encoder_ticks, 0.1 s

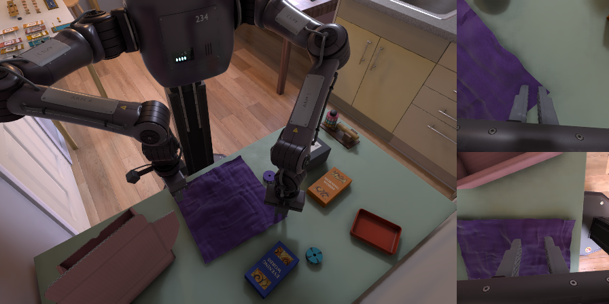R joints 102 46 -114 118 -73 0 60, 406 -180 128, 0 0 -100, -98 -17 0, 32. L joints 90 14 -124 71 -56 10 112, 542 104 13, 0 -1 -100, 62 79 0, 12. Torso joints 760. Base. Camera 847 -184 805, -59 23 -77, 40 92 -3
3206,2572,755,3386,1220,2052,2730,32,3068,2211,633,2857,1405,2164,3320,12,760,0,0,2048

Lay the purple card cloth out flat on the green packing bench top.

3206,2572,755,3385,1220,2053,2730,32,3067,2217,628,2845,1407,2169,3305,12,760,0,0,2048
